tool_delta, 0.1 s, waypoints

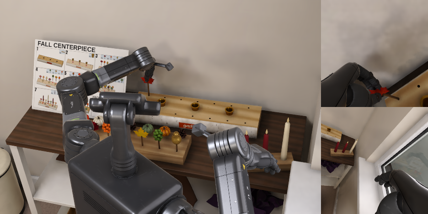R 161 987 908, 0 100 0, 72 0 69, 96, tips 15 -12 123, 21 106 124, 4 106 125, -13 107 122, -28 104 102. L -129 1296 1771, -18 97 14, -21 11 -97, 0, tips 15 -40 125, 24 -55 125, 7 -56 125, -10 -43 56, -22 -42 51. Base. Camera 1446, -4 63 77, 100 6 0

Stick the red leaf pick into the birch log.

R500500500500500500500t500500500i500500500r500500500 L502500508499500496499t502487496i498507498m499506497r500500500l501501501 B500500500
